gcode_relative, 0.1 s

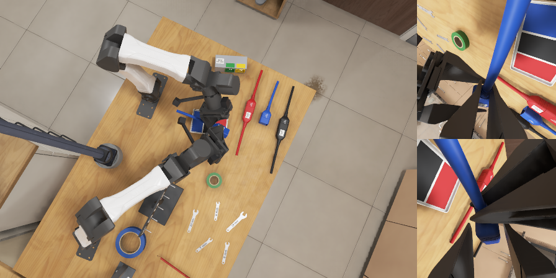R 378 233 1002, 51 67 -54, 17 53 83, 45. L 339 242 1007, 43 -48 -76, 2 85 -52, 14. Camera 402 66 1916, -5 14 -99, 94 35 0

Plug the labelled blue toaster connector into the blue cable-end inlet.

T1 G91 G1 X0.3 Y2.3 Z-0.2
T2 G91 G1 X0.0 Y0.0 Z0.0 A0.0 B0.0 C0.0 S4.2
